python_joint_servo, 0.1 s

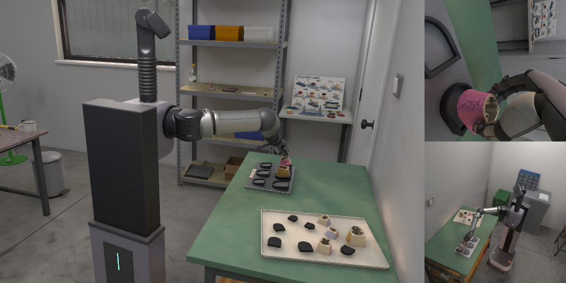R joints 95 52 57 73 49 39 -146, 629 -381 890, 7 -51 -86, 99 14 0, 35, tips 12 13 105, 20 61 105, 5 60 105, -9 35 47. Torso joints 798. Base. Camera -926 -713 1505, 86 40 -33, 43 -90 2
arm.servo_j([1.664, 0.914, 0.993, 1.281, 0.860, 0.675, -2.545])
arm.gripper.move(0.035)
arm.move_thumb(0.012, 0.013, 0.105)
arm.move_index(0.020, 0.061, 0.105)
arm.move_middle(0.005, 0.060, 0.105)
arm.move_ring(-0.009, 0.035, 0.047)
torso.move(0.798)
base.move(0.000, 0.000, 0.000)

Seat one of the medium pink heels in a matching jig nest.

arm.servo_j([1.632, 0.899, 0.991, 1.249, 0.849, 0.647, -2.514])
arm.gripper.move(0.020)
arm.move_thumb(0.014, 0.034, 0.100)
arm.move_index(0.019, 0.050, 0.103)
arm.move_middle(0.004, 0.051, 0.102)
